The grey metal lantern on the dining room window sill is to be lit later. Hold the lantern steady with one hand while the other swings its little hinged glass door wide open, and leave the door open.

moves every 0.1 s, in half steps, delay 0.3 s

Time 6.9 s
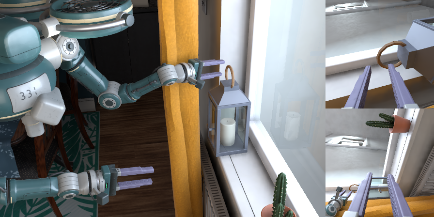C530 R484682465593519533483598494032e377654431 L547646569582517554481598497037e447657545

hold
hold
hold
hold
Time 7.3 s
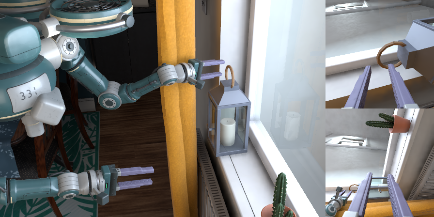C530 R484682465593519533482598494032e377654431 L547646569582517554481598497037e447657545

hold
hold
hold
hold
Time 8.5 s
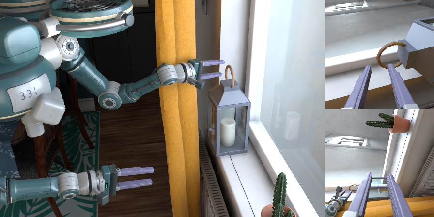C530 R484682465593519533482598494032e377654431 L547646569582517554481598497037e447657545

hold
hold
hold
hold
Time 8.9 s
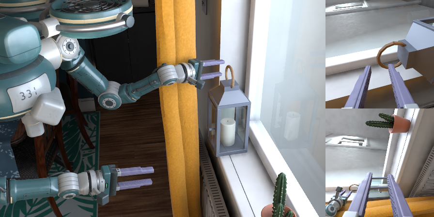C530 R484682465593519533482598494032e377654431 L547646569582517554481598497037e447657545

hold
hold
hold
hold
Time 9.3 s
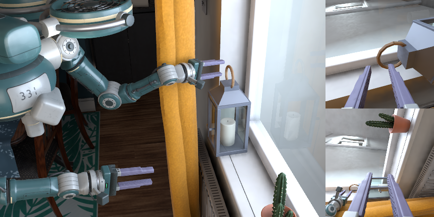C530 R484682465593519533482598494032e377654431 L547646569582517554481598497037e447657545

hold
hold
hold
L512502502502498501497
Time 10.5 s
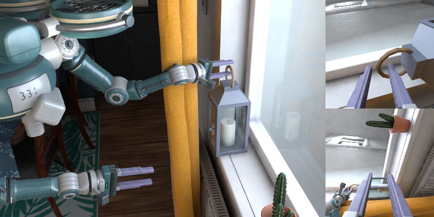C530 R484682465593519533482598494032e377654431 L558648573582517555481598497034e455651544

hold
hold
L500500500498500499466
hold
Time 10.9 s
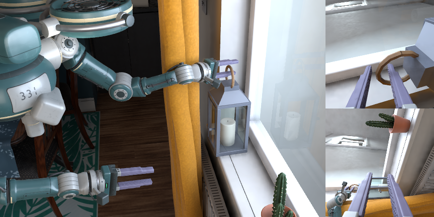C530 R484682465593519533482598494032e377654431 L561649575582517555481598497034e457649544

hold
hold
hold
hold
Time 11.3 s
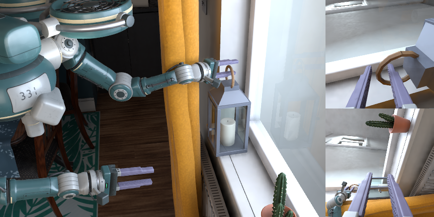C530 R484682465593519533482598494032e377654431 L561649575582517555482598496031e457649544

hold
hold
hold
hold
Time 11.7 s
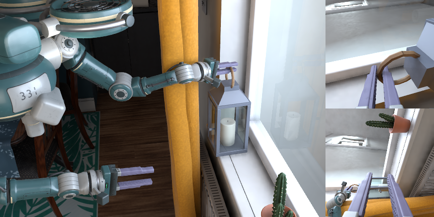C530 R484682465593519533483598494032e377654431 L561648575582517555482598497011e457648544

hold
hold
hold
hold
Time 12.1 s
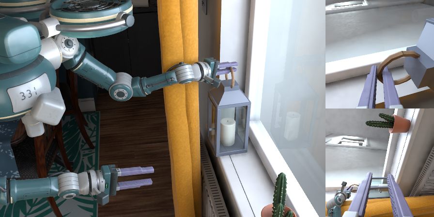C530 R484682465593519533482598494032e377654431 L561648575582517555482598497011e457649544

hold
hold
hold
L500500500
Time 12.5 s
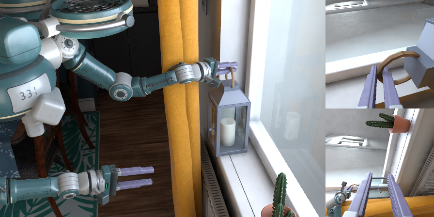C530 R484682465593519533482598494032e377654431 L561648575582517555482598497011e457649544

L501494498
L501486496
L504476491502502501500
L508464484500506500500
L510458478501508498500
L510458468501510498500e506492502
L508464458501508496500
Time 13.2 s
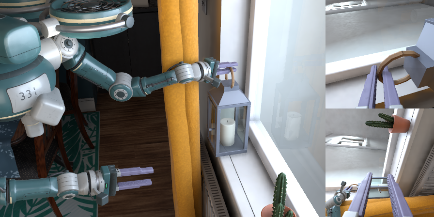C530 R484682465593519533482598494032e377654431 L561647574582518554480598497011e458648544

L507470447501508498500
L506480438501506498500
L502486428
L498492420
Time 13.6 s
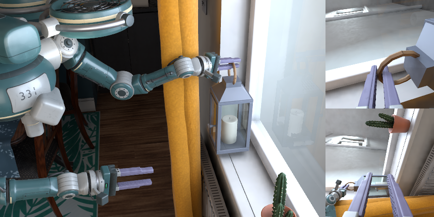C530 R484682465593519533482598494032e377654431 L563640567585518550481598498011e459647543

L495494412
L491492407
L486488403498498499500
L481486403498496499500
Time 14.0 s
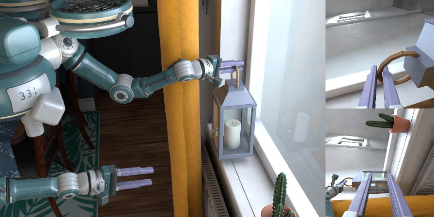C530 R484682465593519533482598494032e377654431 L563639552586518548481598499011e460646534

L477482403501496498500
L474478406501496498500e497482447
L467476406500494500500
L461474410500494500500
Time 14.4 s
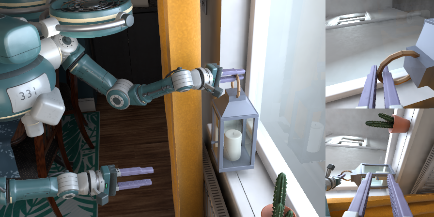C530 R484682465593519533482598494032e377654431 L559638533585518550481598498011e459644521

L454472414500496500500
L448472418501496498500
L442474422
L435474428501496498500
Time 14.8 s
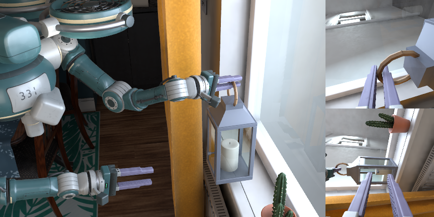C530 R484682465593519533482598494032e378654431 L552634515583518553481598497011e458640510

L434476438
L434478449
L438484459
L443488465
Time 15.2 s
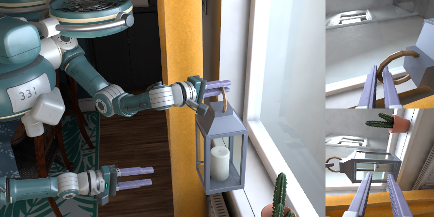C530 R484682465593519533482598494032e378654431 L540629500582518555481598497011e452639501

L451492471
L460492476
L469494480
L476494484
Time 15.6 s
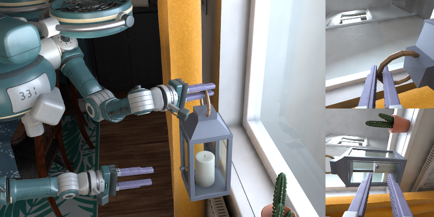C530 R484682465593519533482598494032e378654431 L527627492582518555481598497011e446640497

L483496489
L490496494
L497496497
hold
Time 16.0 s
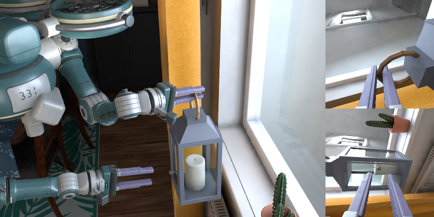C530 R484682465593519533482598494032e378654431 L521627488582518555481598497011e443641495

hold
hold
hold
hold
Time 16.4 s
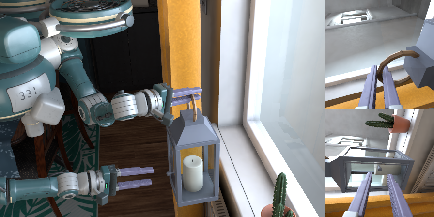C530 R484682465593519533482598494032e378654431 L520627487582517555481598497011e443641495

hold
L503494499
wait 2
L500494500
hold
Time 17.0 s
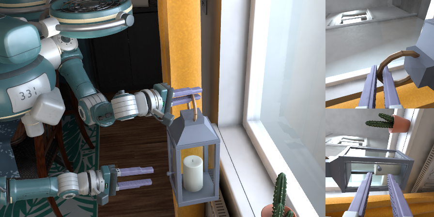C530 R484682465593519533482598494032e378654431 L521627487582517555481598497011e443640495

hold
hold
hold
hold
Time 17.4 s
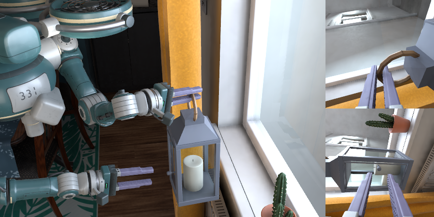C530 R484682465593519533482598494032e378654431 L520626487582517555481598497011e443640495

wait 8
R504500501
R513502505
R524504509500500500497
R536504512501502498500
R543508512
R546510513
R544510513500500500500
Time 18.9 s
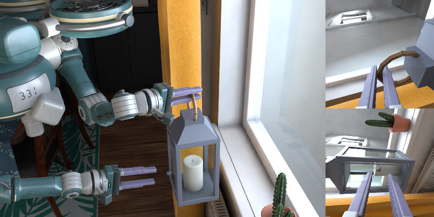C530 R489683467593518532483598494032e383651432 L520626487582517555481598497011e443640495

R537508510
R529504507
R518502505500500500500
hold
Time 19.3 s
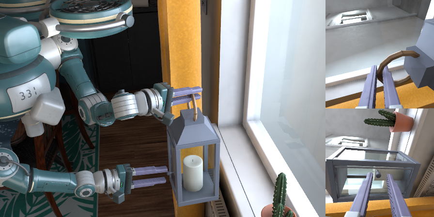C530 R496684470593518533483598494029e394645439 L520626487582517555481598497011e443640495

hold
R503498499500500500471
hold
hold
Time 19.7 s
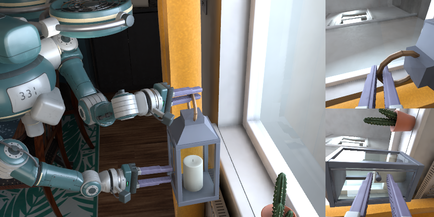C530 R498685470593518533483598494029e397643442 L520626487582517555481598497011e443640495

hold
hold
hold
hold
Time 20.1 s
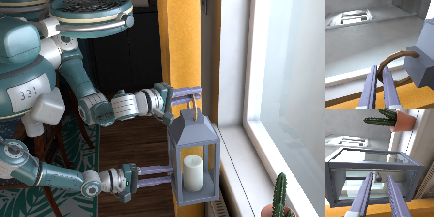C530 R498685470593518533483598495021e397643442 L520626487582517555481598497011e443640495

R501502498
hold
hold
hold
R500502500500500500505
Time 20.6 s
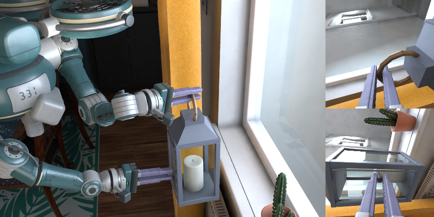C530 R498684470593517533484599495011e397643442 L520627487582517555481598497011e443640495

hold
hold
R492504499499500502500e496498483
R480504501e484504470
R466504506
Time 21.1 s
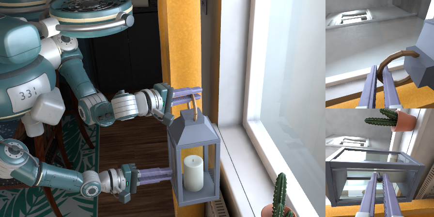C530 R498684470593516533484599495012e397644442 L520627487582517555481598497011e443640495

R455504511499500502500
R445504520
R442502527499500502505
R445500537
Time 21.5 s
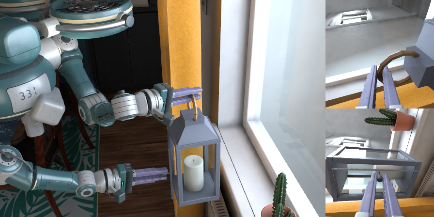C530 R492685471593516532484599495012e391647436 L520627487582517555481598497011e443641495

R451498543
R457500550500500500500
R465502557
R474502563499500502500
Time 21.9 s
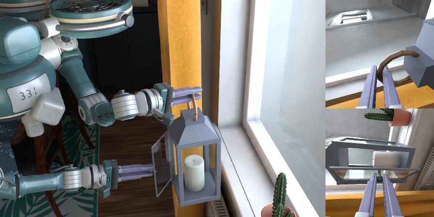C530 R481684478593517531484599495012e379655435 L520626487582517555481598497011e443640495

R482502564499500502500
R492500561
R498500557
R504500545
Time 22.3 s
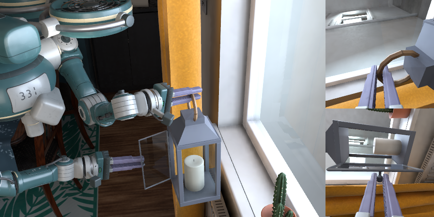C530 R476685489594517531483599495012e378657438 L520626487582517555482598497011e443641495

R505500532500500500500 L503496499500500500500
R504500519
hold
hold
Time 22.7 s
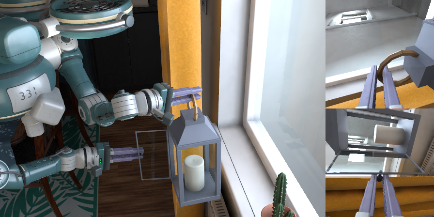C530 R476684498594517530483599496012e380658444 L520627487582517555481598497011e443641495

hold
R500500500498500499512
hold
hold
R502500501500498500500 L500494500
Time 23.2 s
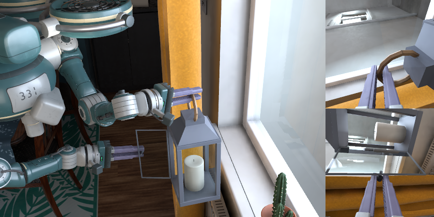C530 R476684499594517530484599496011e381658445 L521627487581518555481598497011e443640495

hold
hold
R493498495500500500514 L503496499
R479496492 L506496500
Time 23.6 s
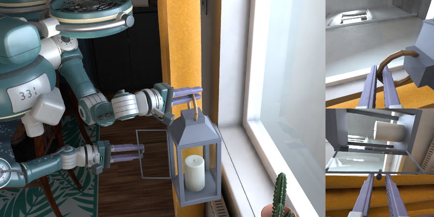C530 R476685500594517531484599495023e381658445 L520626487582517555481598497011e443640495

R458492486500500500531e475500465 L513496499
R441488480e462500453 L522496500
R436486476500500500534e457502451 L532494500
R443486480e457502462 L540494500
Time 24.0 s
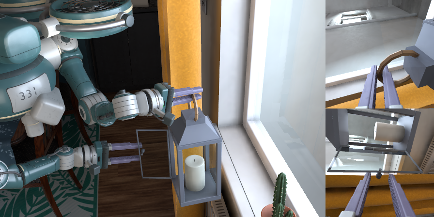C530 R472684498594517531483598495046e378658442 L522627487581517555481598497011e444640495

R460490487e469500475 L551496500500502500500
L559496501500506500500
L570496503500508500500
L579498507500510500500
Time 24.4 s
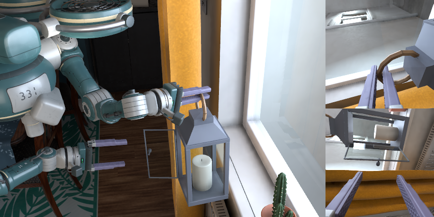C530 R460682494593518531483598495080e370658434 L529627487582517555482598497011e448636495

L586498511502514501500
L594500519500520500500
L597500526502524501500
L596500535500528500500
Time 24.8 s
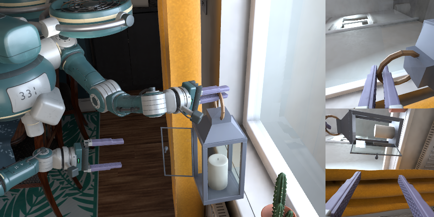C530 R459682494594518531483598495080e370658433 L544627489585517550481598498011e455629497

L587500546502530501500
L577502557502530501500
L565502570502530501500
L551500579503530499500
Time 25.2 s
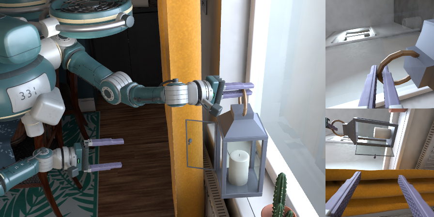C530 R460682494594517531483598495080e370658433 L562629495592518534481598501011e462629506

L537498589501528498500
L524496595503524499500e507534595
L512496599503518499500
L501496599503512499500
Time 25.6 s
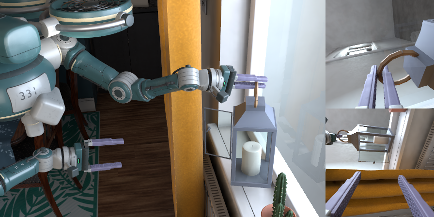C530 R459682494593518531483598495080e370658433 L573631513598518512481598505011e465636520

L491496602
L486494604501498498500
L482494602503492499500
L480494604501484498500
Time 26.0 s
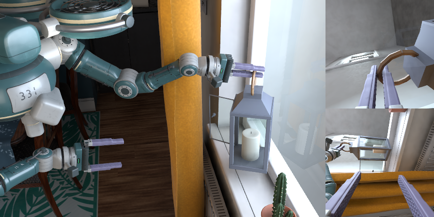C530 R459682494593518531483598495080e370658433 L573631530598518504482598507010e464641538

L477494600501478498500e481512538
L477494594501472498500
L479496584501470498500
R502498501 L480504574501468498500
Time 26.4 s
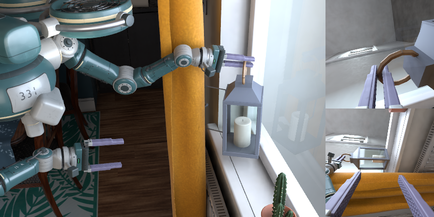C530 R460682494593518531483598495080e370658433 L569631550598518513481598505010e461644549

L483516562500468500500
L486528553500470500500
L490536543498474499500
L492542533498478499500
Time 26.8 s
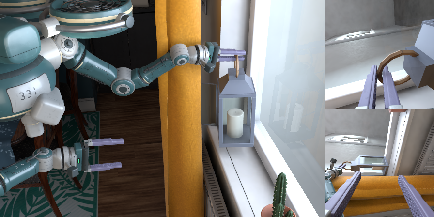C530 R459682494594518531483598495080e370658433 L564634566592517536481598502010e459646548

L494542521500482500500
L497540514500488500500
L499532508500494500500
L500522504
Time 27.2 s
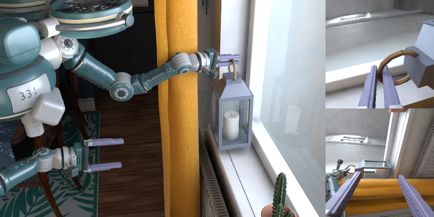C530 R459682494594518531483598495080e370658433 L562642572586517547481598499010e458648543

L505512504
L512506507
L514504508
L509502505
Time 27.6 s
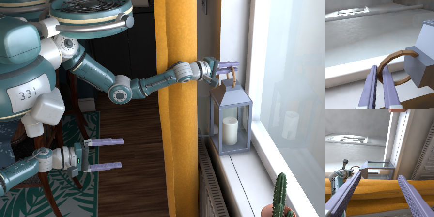C530 R460681494594517531483598495080e370658433 L563648574585517550482598498010e457649542

hold
L500500500502500501500
hold
hold
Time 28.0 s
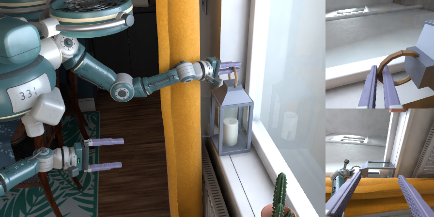C530 R460682494594517531483598495080e370658433 L564648575585517549482598498010e459648542

hold
hold
hold
hold
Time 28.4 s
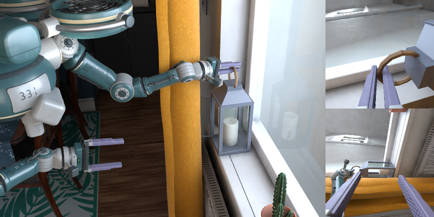C530 R460682494594517531483598495080e370658433 L564648575585517549482598498010e459648542

hold
hold
hold
hold
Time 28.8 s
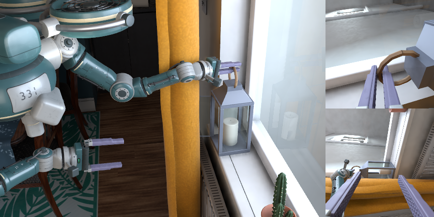C530 R460681494594517531483598495080e370658433 L564648575585517549482598498010e459648542

hold
hold
hold
hold
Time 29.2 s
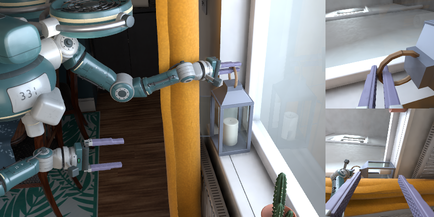C530 R460681494594517531483598495080e370658433 L564648575585517549482598498010e459648542

hold
hold
hold
hold
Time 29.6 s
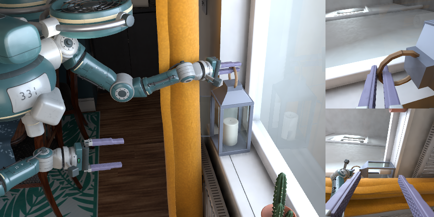C530 R460681494594517531483598495080e370658433 L564648575585517549482598498010e459648542

hold
hold
hold
hold
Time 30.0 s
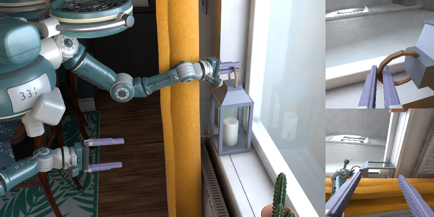C530 R460681494594517531483598495080e370658433 L564648575585517549482598498010e459648542

hold
hold
hold
hold
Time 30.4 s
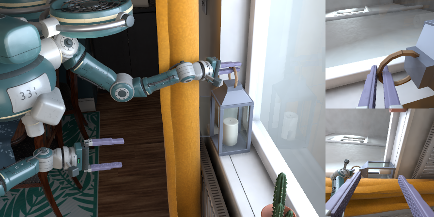C530 R460681494594517531483598495080e370658433 L564648575585517549482598498010e459648542

hold
hold
hold
hold
hold
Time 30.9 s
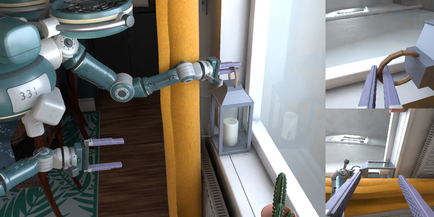C530 R460681494594517531483598495080e370658433 L564648575585517549482598498010e459648542

hold
hold
hold
hold
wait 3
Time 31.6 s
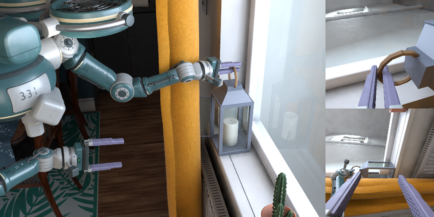C530 R460681494594517531483598495080e370658433 L564648575585517549482598498010e459648542

hold
hold
L500500500502500501518
L500502500
Le499498508
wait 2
L500500500500500500500
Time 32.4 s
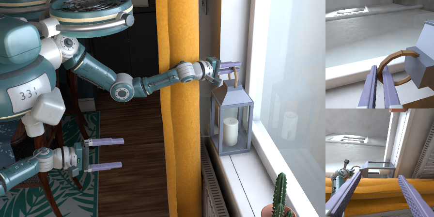C530 R460681494594517531483598495080e370658433 L564648575585517549482598498010e459648542

hold
L493498495
L481496488
L465492480
